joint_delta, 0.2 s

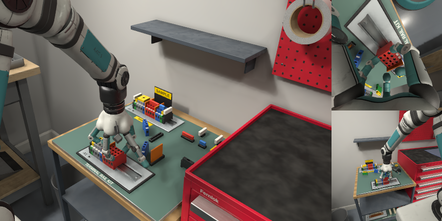R joints -17 20 115 1 45 -70, 509 143 71, 0 2 -100, 6 100 2, 103, tips 0 -126 122, 25 -9 148, 16 22 108, -16 22 108, -24 -9 148. Torso joints 594. Base. Camera 4 -411 650, 70 51 -50, 61 -80 3

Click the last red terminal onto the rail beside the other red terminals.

R500511502500487500501t500500500i492500497m500500500r500500500l510501496
